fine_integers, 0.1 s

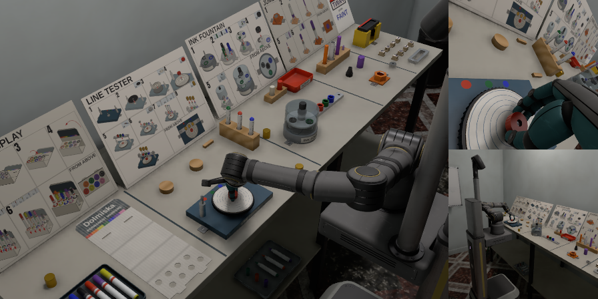R 407 275 896, 0 0 -100, 57 -82 0, 20, tips 13 23 104, 21 55 105, 6 56 105. Base. Camera -266 1132 1920, 50 -61 -62, -78 -63 -1
40669,27526,89571,29964,9390,-11,2035,1255,2254,10422,2080,5494,10526,558,5603,10492,0,0,0

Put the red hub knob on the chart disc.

40685,27538,89531,30015,9191,-6,608,1256,2603,10322,2030,5344,10476,602,5453,10443,3,3,-1
